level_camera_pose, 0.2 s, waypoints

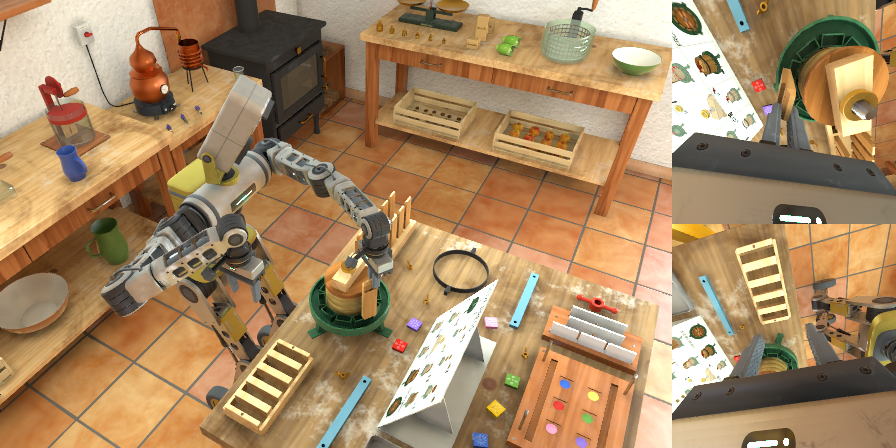R -257 1006 880, 0 100 0, -86 0 50, 58. L 73 1105 995, 0 100 0, -45 0 90, 10. Base. Camera 1358, -2 67 75, 100 3 0
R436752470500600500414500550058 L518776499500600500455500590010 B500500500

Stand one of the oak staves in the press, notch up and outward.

R436752470500600500414500551058 L506776494500600500511500599000
